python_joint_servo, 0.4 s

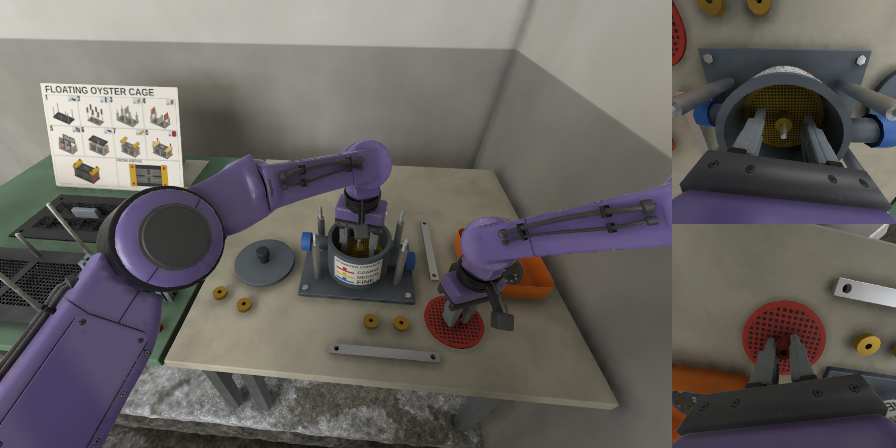R joints 148 18 12 116 -23 -47 25, 452 -233 20, 0 0 -100, -28 96 0, 19. L joints 116 -11 44 51 -11 -87 54, 586 -44 74, 1 -1 -100, 25 97 0, 51. Torso joints 614. Base. Camera 134 1 556, 74 1 -68, 1 -100 0
right.servo_j([2.588, 0.322, 0.208, 2.025, -0.407, -0.813, 0.442])
right.gripper.move(0.019)
left.servo_j([2.019, -0.200, 0.774, 0.883, -0.189, -1.525, 0.943])
left.gripper.move(0.051)
torso.move(0.614)
base.move(0.000, 0.000, 0.000)

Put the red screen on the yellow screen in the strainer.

right.servo_j([2.726, 0.344, 0.239, 2.007, -0.284, -1.004, 0.458])
right.gripper.move(0.000)
left.servo_j([2.149, -0.099, 0.838, 0.914, -0.117, -1.701, 0.976])
left.gripper.move(0.050)
